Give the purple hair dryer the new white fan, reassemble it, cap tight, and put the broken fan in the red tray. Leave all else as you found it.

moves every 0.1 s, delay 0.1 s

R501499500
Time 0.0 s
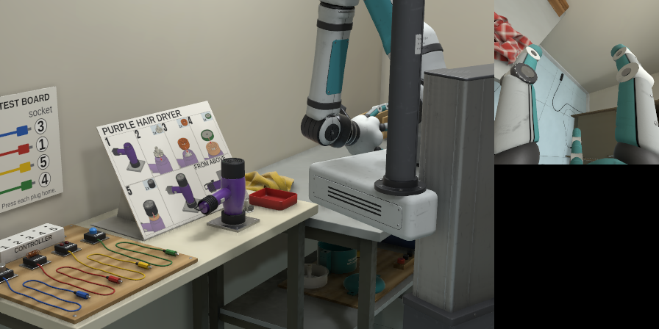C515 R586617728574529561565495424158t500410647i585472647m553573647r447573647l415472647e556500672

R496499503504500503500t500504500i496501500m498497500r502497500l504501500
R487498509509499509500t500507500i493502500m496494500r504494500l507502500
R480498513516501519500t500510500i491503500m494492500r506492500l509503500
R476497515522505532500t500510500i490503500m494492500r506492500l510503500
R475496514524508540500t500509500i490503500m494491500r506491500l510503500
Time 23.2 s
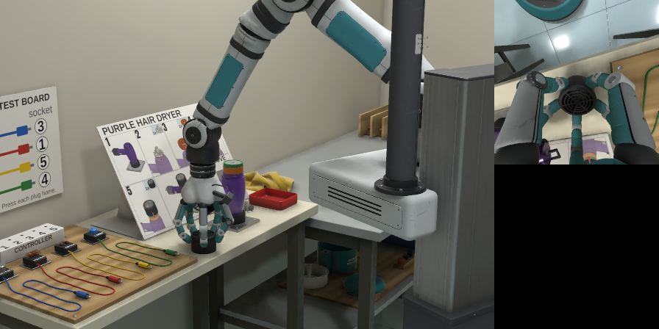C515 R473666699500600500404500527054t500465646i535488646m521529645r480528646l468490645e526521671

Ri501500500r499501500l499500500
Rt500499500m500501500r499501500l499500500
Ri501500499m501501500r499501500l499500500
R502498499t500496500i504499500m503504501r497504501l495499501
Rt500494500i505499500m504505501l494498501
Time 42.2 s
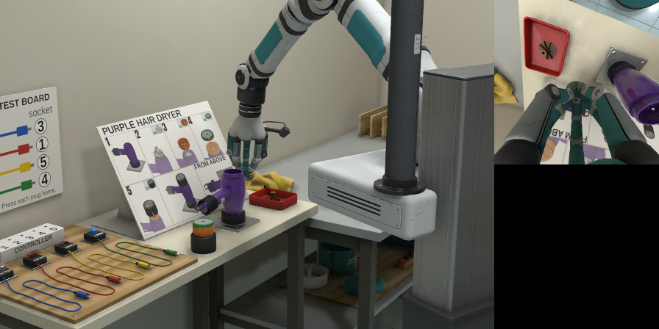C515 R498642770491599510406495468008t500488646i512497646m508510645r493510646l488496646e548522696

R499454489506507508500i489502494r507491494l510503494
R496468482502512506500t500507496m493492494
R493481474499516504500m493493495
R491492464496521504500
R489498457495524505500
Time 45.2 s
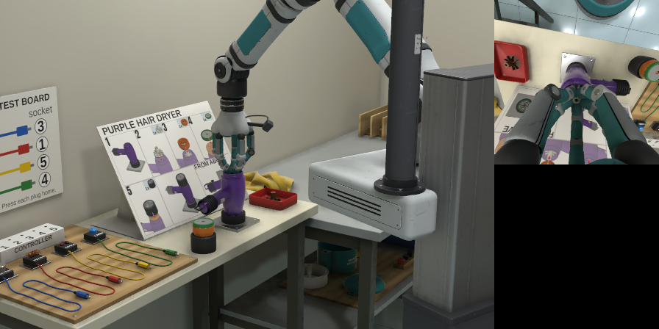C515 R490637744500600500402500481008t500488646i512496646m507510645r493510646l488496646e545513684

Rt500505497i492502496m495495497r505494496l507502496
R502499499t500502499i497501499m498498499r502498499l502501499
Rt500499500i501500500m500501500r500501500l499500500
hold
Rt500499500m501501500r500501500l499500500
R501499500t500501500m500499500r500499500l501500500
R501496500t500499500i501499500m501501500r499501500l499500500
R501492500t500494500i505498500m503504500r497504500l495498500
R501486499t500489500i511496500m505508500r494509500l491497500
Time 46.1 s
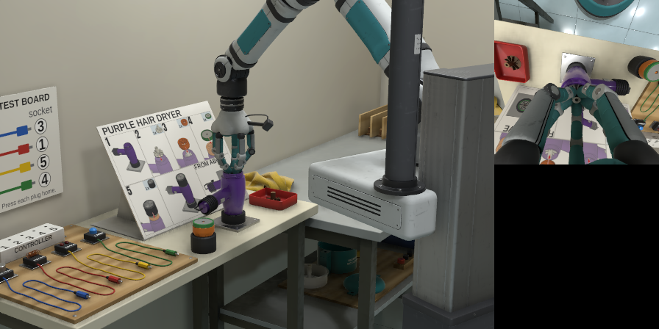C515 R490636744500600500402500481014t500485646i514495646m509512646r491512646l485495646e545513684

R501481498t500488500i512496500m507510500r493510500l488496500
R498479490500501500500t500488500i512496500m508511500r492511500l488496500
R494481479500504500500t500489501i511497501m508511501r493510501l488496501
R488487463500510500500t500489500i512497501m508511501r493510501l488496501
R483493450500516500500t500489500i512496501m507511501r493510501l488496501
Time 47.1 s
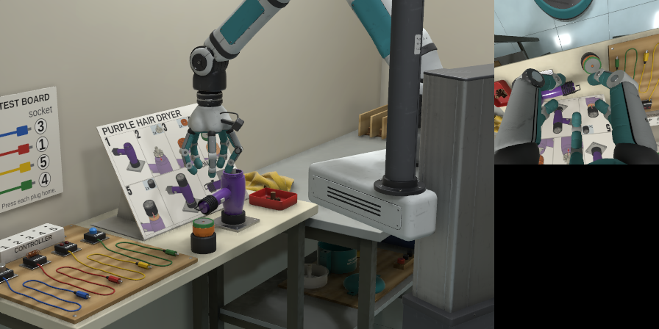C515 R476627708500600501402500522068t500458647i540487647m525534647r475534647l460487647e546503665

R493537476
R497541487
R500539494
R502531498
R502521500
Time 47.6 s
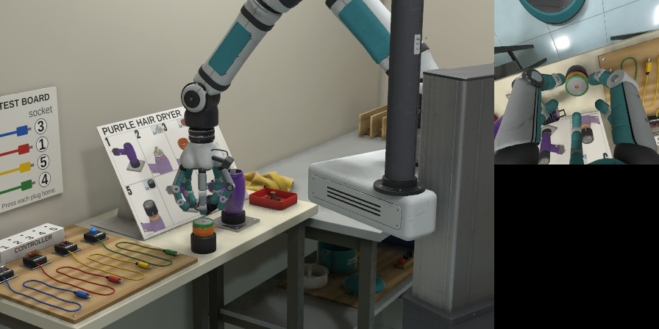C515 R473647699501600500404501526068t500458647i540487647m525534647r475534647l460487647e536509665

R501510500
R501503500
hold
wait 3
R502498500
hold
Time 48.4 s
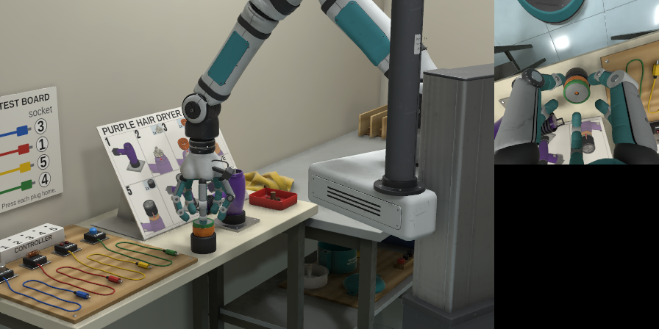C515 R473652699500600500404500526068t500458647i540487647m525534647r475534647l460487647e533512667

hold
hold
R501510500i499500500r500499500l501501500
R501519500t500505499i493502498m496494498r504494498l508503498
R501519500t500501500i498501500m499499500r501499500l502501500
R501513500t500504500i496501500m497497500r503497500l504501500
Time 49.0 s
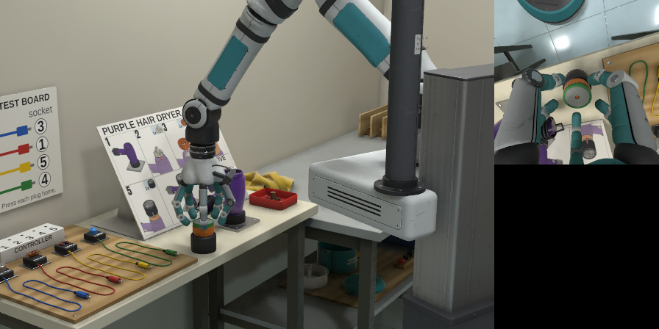C515 R473657699500600500404500526063t500460646i537488646m523532646r477532646l464488646e530516669

R501507500t500504501i497501501m498498501r502497501l504501501
R501501500i496501500m498497500l505501500
Rt500505500i495502500m497496500r503496500l505502500
Rt500505500m497496500r503496500
Rt500507498i491503497m495493497r506492497l509503497
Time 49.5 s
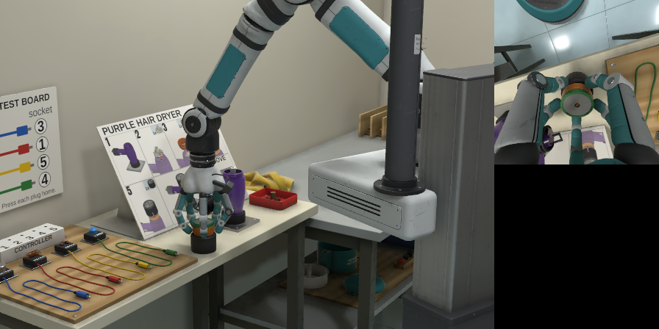C515 R473660699500600500404500526054t500465647i533489647m521529646r479529647l468490647e529517669

R501497500t500515494i481506492m488484492r512483492l520506491
R501487500t500508497i489503496m493491496r507491496l512504495
R501474499t500506498i492503497m495493497r505494497l510503496
R502458499503500502500t500505498l509503497
R503447500505500504500i493502498m496494498r504495498l508502497
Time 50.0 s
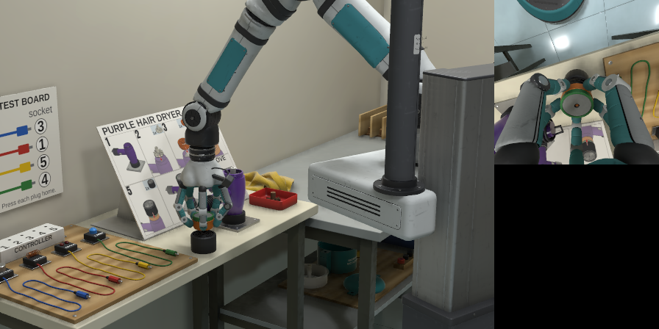C515 R473652699500600500404500526046t500469646i529490646m519526646r482525646l471491646e534510666

R504443504506500506500t500505498i494502498
R506447511507501507500m496495498
R510460522507501507500t500504498l507502497
R514474532507502506500r503495498
R518487545505502505500i494502498
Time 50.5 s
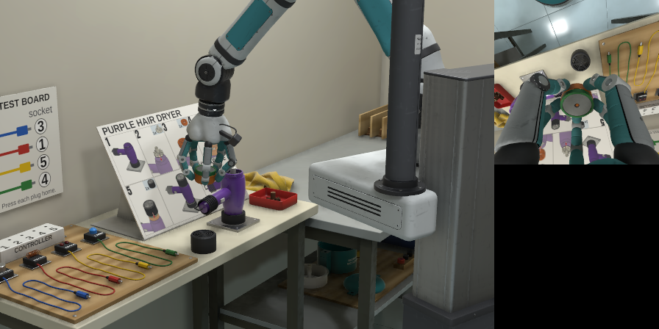C515 R475627704489599512405486526047t500469646i530490646m519526646r482525646l471491646e549499659

R522495554503503504500t500505498i493503497m495494497r504494497l509502497
R523499557502503502500t500506498i491503496m494492496r505493496l510502496
R522501555501503501500t500507498r506492496l511503496
R519505547i490503496m494492496
R516510537t500508497i490504496m494491496l512503495
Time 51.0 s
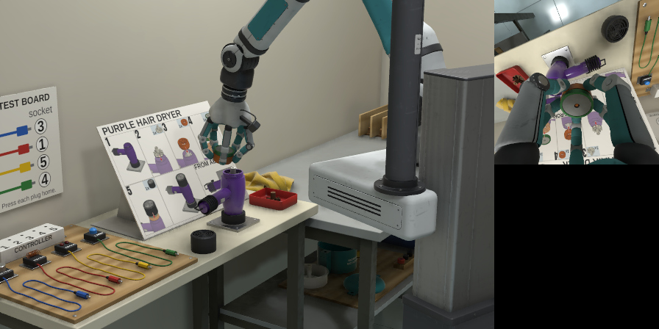C515 R486625733483597517407479530046t500469646i529490646m519526646r482525646l471491646e554499668

R510514523501501500500t500507497m494492496
R506515511i491503497m494493497r505493497l511503496
R503509503t500506498l510503496
Rm495493497
hold
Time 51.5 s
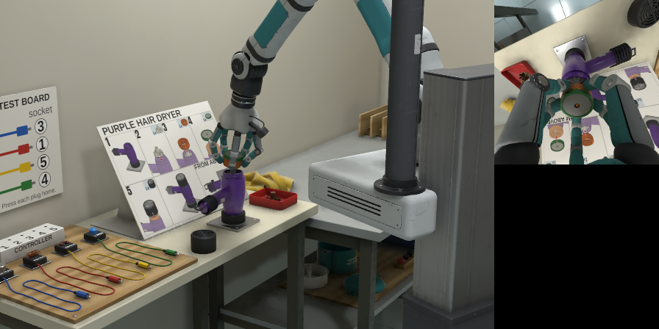C515 R490631744484597518407479531046t500469646i529491646m519526646r482525646l471491646e553504676

Ri492503497r505494497
R501500500
R501504500498500499500l509502497
R501507500497500497500t500505498
R501507500497500497500m495494498r504495498
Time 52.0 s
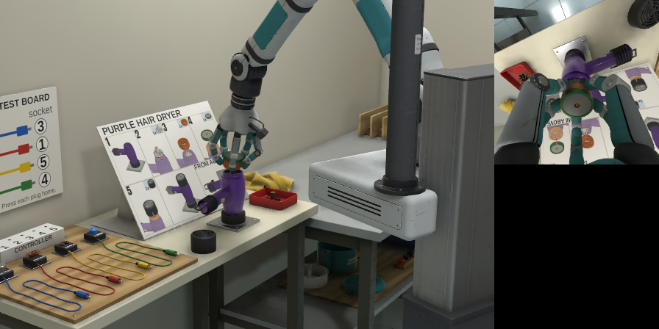C515 R490633744486598516407481532046t500469646i529490646m519526646r482525646l471491646e551505677

R501504500497500497500i493503497
R503502498497500498500
R503501497498500498500
R503501499496500497500
R501501500494499495500
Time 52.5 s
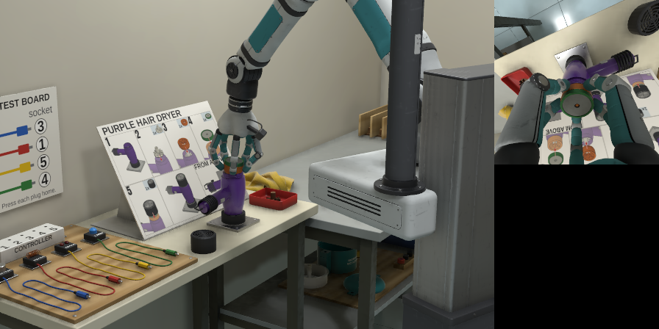C515 R490635744490599511406487532047t500469646i529491646m519526646r482525646l471491646e550507679

R500502501493494493500
R500502501493489492500
R500503501495485495500
R500503501498484499500
R501500501500489500500
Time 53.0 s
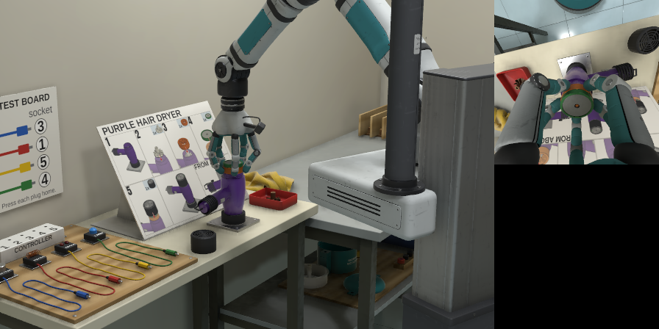C515 R490637744500600500401500516047t500469646i529491646m518526646r481525646l471491646e545513684

hold
Ri492501497m496492497r506494497
hold
Rt500504499i494501498m497494498r504496498l507502498
Rt500501499i498501499m498499499r501499499l502501499
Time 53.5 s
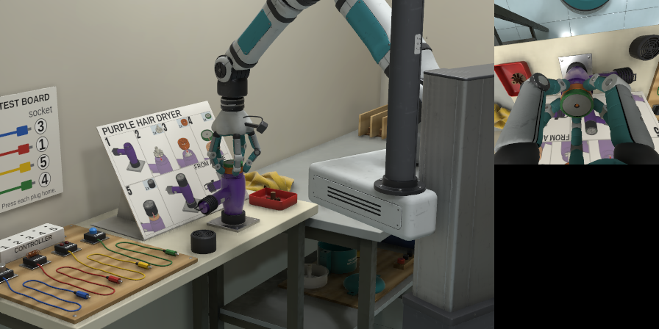C515 R490637744500600500400500509046t500469646i529490646m519526646r482525646l471491646e545513684

Rt500500499i500501500m500501500r499500500l499500500
Rt500499500i501500500m500501500r499501500
Ri501500500m500501500
Rt500499500i501500500m500501500r499501500l499499500
R501498500t500497500i503499500m502503500r498503500l497499500
R501495500t500493500i507498500m504506500r496506500l492497500
R501491499t500490500i510497500m506508500r494508500l490496500
R502484499t500490500i510497500m506507500r494508500l490496500
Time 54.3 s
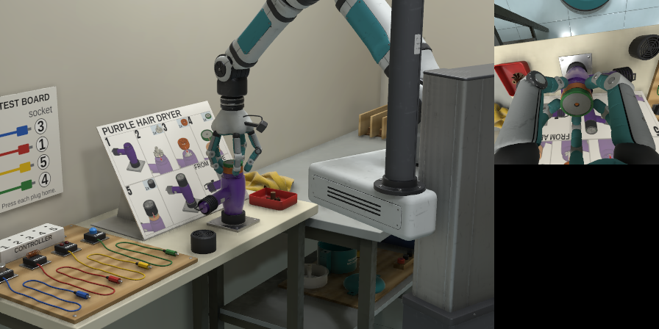C515 R490636744500600500400500509059t500463646i535489646m522531646r478530646l465489646e545513684

R501477498
R498475492
R495477482500501500500m501501500
R489484466500503500500
R483491452500506500500
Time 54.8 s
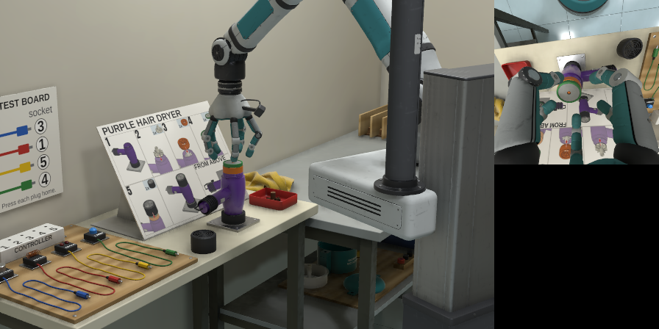C515 R487624736500600500401500511075t500455646i543486646m527537646r473537646l457486647e548506676

R480497444500508500500
R480499444500508501500
R482501447499507501500
R484506453499506500500
R488518463
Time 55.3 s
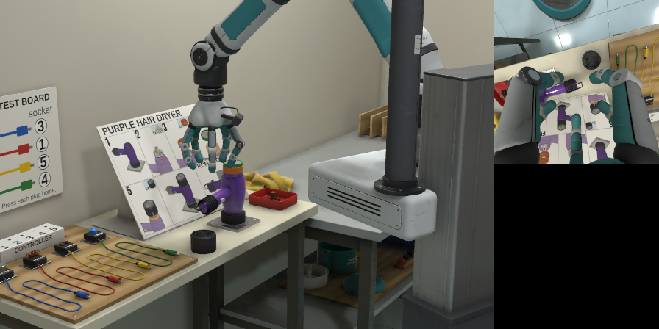C515 R477624709500600501403500524075t500455646i543486646m527537646r473537646l457486647e547502665

R491532473499501500500
R495545484499501501500
R499553492
R502549498
R502541500
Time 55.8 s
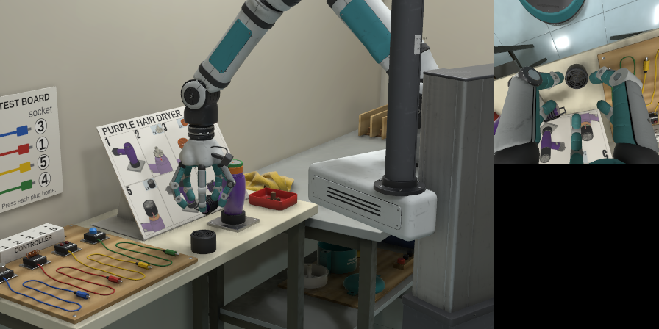C515 R473649699500600500404500527075t500455646i543486646m527537646r473537646l457486647e534511666

R502530500
R502520499
R501509500
R501502500
hold
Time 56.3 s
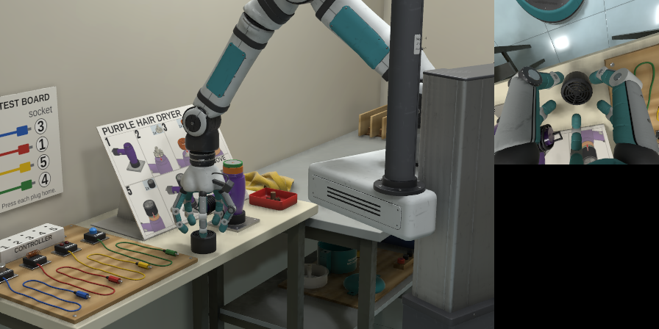C515 R473659699500600500404500526075t500455646i543486646m527537646r473537646l457486647e529516669

hold
R501510500t500502500i498500500m499498500r502498500l502501500
R501520500t500504500i494502499m496495499r504495499l507502499
R501520500t500500501i500500501m500499500r500500501l501501500
R501514500t500502500i498501500m498498500r501498500l503501500
R502507499t500504501i497501501m498497501r502497501l504501501
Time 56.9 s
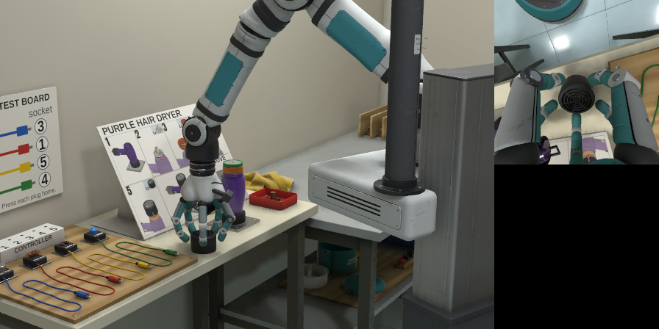C515 R473666699500600500404500526068t500457646i540487646m525534646r475534646l460487646e526521671

Rt500505500l504501500
Rt500505500i496501500m497496500r503497500l505502500
Rt500505500i495501500m497496500r503496500l504502500
Rt500508498i490503497m494491497r507491497l510504497
R502497500t500516494i478507491m487482491r513482491l521507491
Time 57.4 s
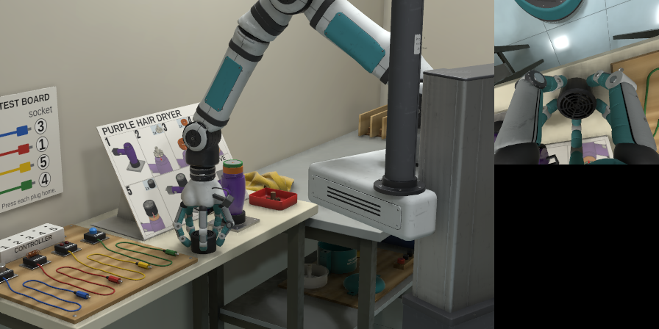C515 R473668699500600500404500526058t500463647i535488647m522530647r478530647l465489647e525522671

R502488500t500512495i484505493m489485493r510486493l517505493
R501477500t500509497i487505495m491488495r508489495l514504495
R501462500i488504496m492489495l513504495
R501449499r507490496
R501441499l512504496
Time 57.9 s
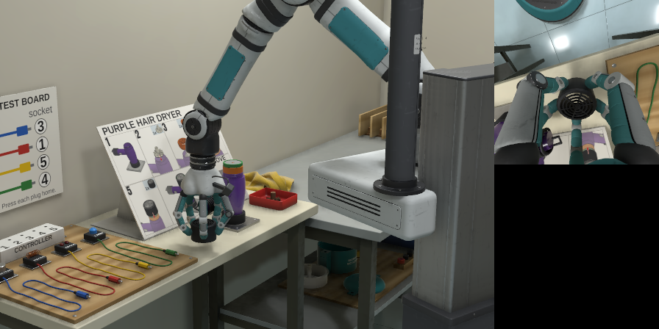C515 R473658699500600500404500526054t500465646i533489646m521529646r479528646l467489646e530516669

R502440500500498499500t500508497i489504496m492490496r507491496
R502442503500485499500
R503446507500471500500
R507456515500461500500
R510468522500456499500m493490496l511504496
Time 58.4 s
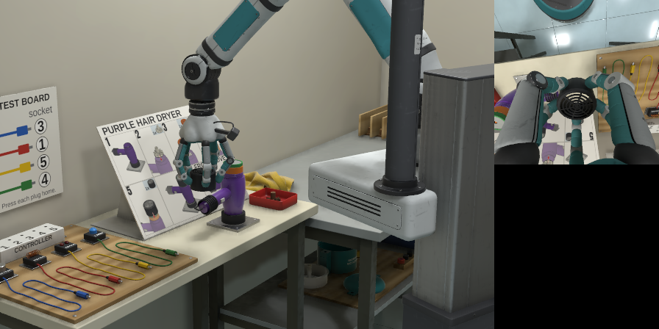C515 R473627700500600500400500504054t500465646i534489646m521529646r479528646l467489646e545502661

R511482527500455499500
R511491529500455500500
R512497529500455500500
R512498528500456500500
R513499528501456500500
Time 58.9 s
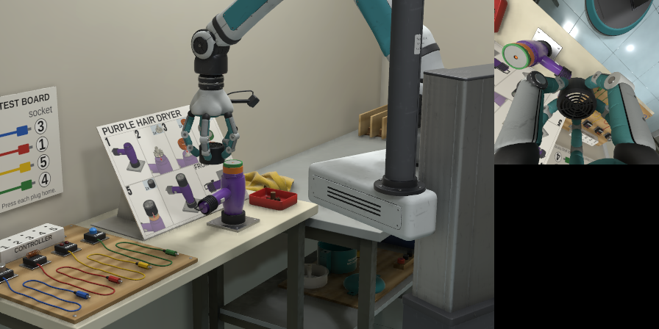C515 R479618715500600500430500428054t500465646i534489646m521529646r479528646l467489646e549501665

R513499529501455500500
R513499530501455500500
R513499533500456500500
R514501533500457500500
R514507533501461500500
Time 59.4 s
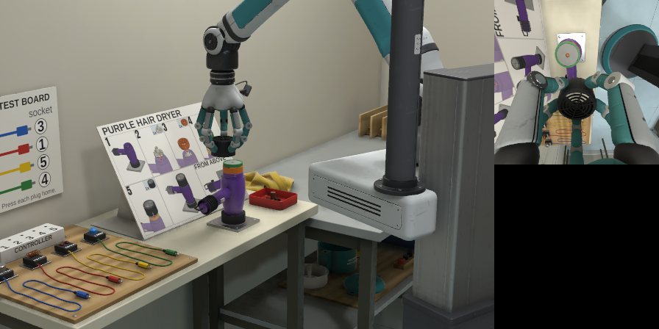C515 R485618731500600500507500400054t500465646i534489646m521529646r479528646l467489646e550503672

R513512529501468501500
R509515519500481501500
R505514508500492500500
R502508502
R501501500501500500500
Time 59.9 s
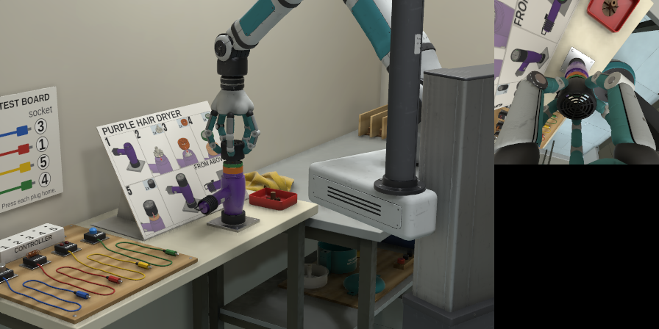C515 R490625744500600499553499415054t500465646i534489646m521529646r479528646l467489646e548509680

hold
hold
R502501500
R502503500500501500500
R501505499500508500500
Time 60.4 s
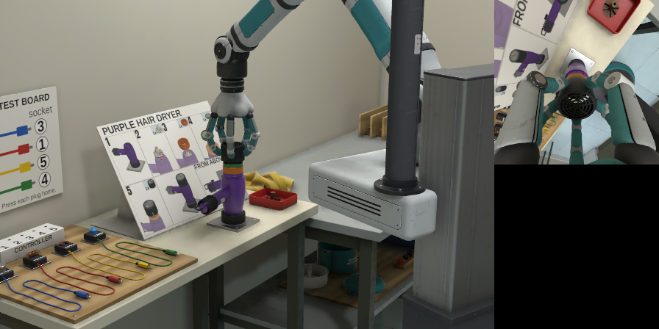C515 R490625744500600500553500415054t500465646i534489646m521529646r479528646l467489646e548509680

R501505499500516500500
R502505499500519500500i490505496r506491497l511503496
R502505500500519501500
R501504500500519501500
R501503500500519500500
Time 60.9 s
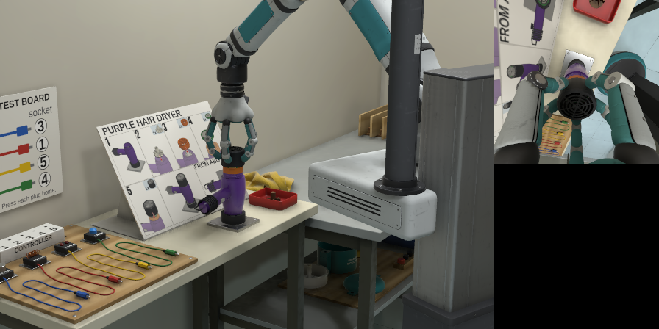C515 R490629744500600500525500403054t500465646i534489646m521529646r479528646l467489646e547510681

R501504499500519500500
R502504499500520500500
R502505499500520500500
R501505500500519500500
R501505500500519500500
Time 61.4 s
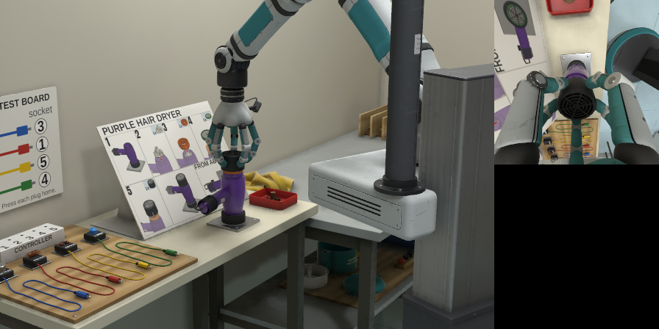C515 R490631744500600500491500400054t500465646i534489646m521529646r479528646l467489646e547511682

R501504500500519500500
R502504500500519500500
R502503499500519500500
R501503499500519501500m494489496r508491496l512504496
R501502500500518501500
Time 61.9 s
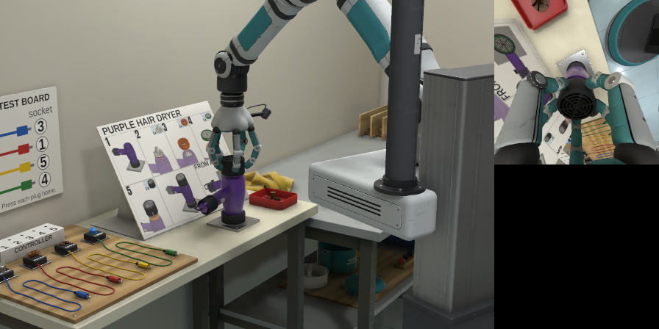C515 R490634744500600500456500410054t500465646i534489646m521529646r479528646l467489646e546512683

R501501499500511500500
Ri488505496
hold
Rt500509497m492489496r507490496
R501501499500503500500
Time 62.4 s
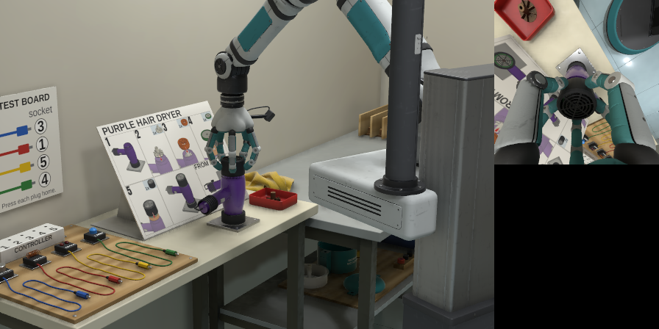C515 R490635744500600500441500419054t500465646i534489646m521528646r480528646l467489646e546512683

R501501500500521500500
R502500500500541500500
R502500500500550500500
R501500500500552501500
R502500500500552501500
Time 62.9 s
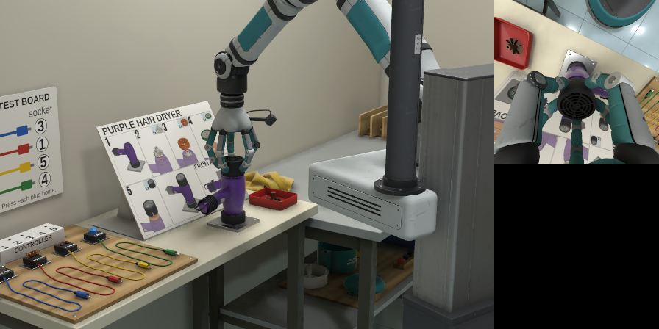C515 R490635744500600500405500468054t500465646i534489646m521528646r480528646l467489646e546512683

R502500500500552500500
R501500500500552500500
R502500499500552500500
R502500499500552500500
R502500500500552500500
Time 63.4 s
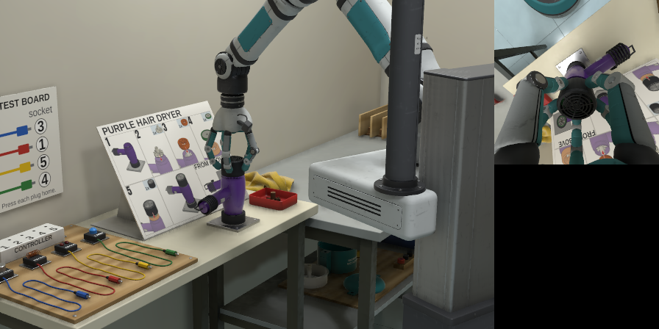C515 R490635744500600500421500561054t500465646i534489646m521528646r480528646l467489646e546512683

R502500500500552501500t500508497i489505496m492490495r506491496l511503496
R502500499500552501500
R502500499499552500500
R502500500499552500500
R502500500500552500500t500509497i488505496m492488495r507490496l512504496
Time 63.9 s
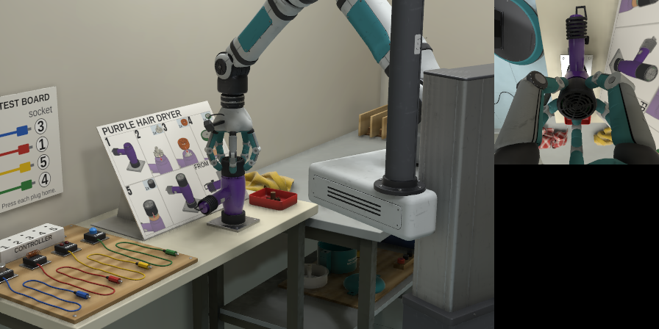C515 R490635744500600500508500600054t500465646i534489646m521529646r479528646l467489646e546512683

R502500499500551500500i487506495r507489495l513504495
R501500499500551500500t500510496r508489495
R501500499500552500500m491488495
R501500499500552500500
R502500499500552500500m491487494l514504495
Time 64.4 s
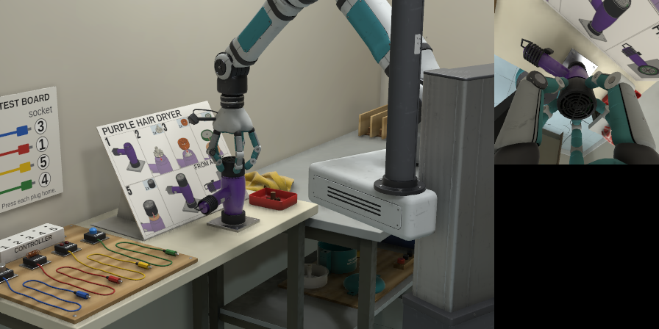C515 R490635744500600500587500549054t500465646i534489646m521529646r480528646l467489646e546512683

R502500499500552501500i486506495r508488495
R501500499500552501500t500508497i489505496m493490496r506491496l511503496
R501500500500552500500t500503499i496502499m497497499r502497499l504501499
R501500500500548500500t500499500i501500500m500501500r500501500l499500500
R501500499500530500500
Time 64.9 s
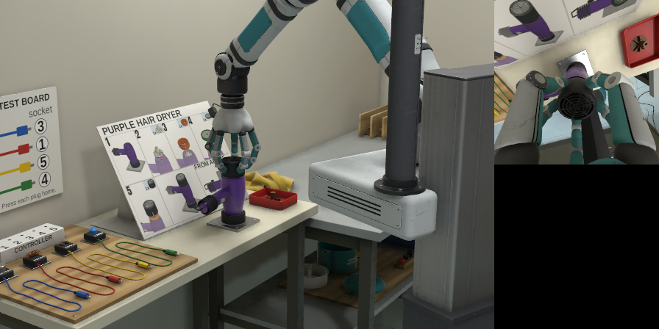C515 R490635744500600500589500455055t500465646i534489646m521529646r479529646l467489646e546512683

Rt500499500i501500500m501500500r500501500l499500500
Rt500499500i501500500m501501500r499501500
R502499500500496500500t500497500i503499500m502502500r498502500l497499500
R502499500500479500500t500496500i504499500m502504500r497503500l496499500
R501499500500459500500t500497500i503499500m502503500r498502500l497499500
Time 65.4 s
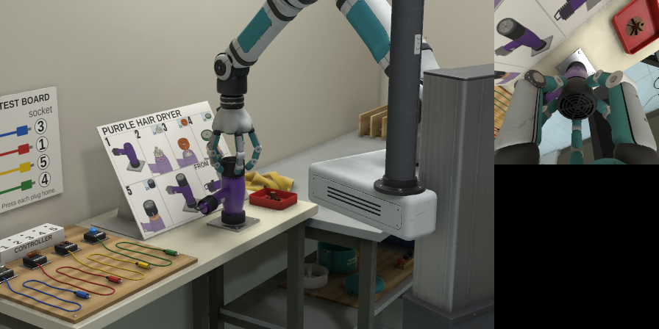C515 R490635744500600500584500445061t500461646i537488646m523531646r478531646l464488646e545512683

R501499500500450501500t500498500r498502500l497499500
R501498500500449501500t500499500r499502500
R502498500500449500500t500499500l498499500
R502499500500449500500i501500500m500501500
R501499500500449500500
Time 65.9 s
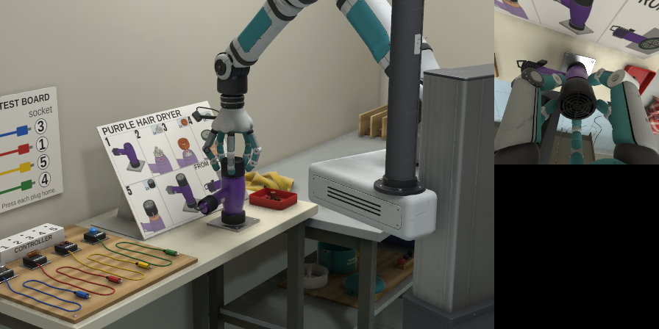C515 R490635744500600500594500535067t500459646i539487646m525534646r476534646l461487646e546512683

R501499500500449500500t500499500
R501499499500449500500
R502499499500449500500
R502498500500448500500
R502498500500448500500
